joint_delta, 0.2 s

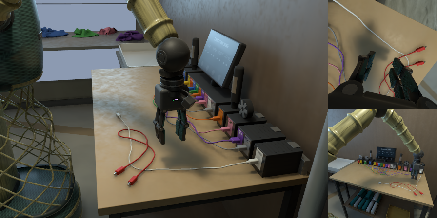R joints 131 18 -34 88 22 -44 27, 691 -676 96, 0 0 -100, -98 -19 0, 49. Torso joints 659. Base. Camera 564 -1401 523, 13 89 -43, 99 -13 2

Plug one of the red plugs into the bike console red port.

R506483450551567510634503 B500500500
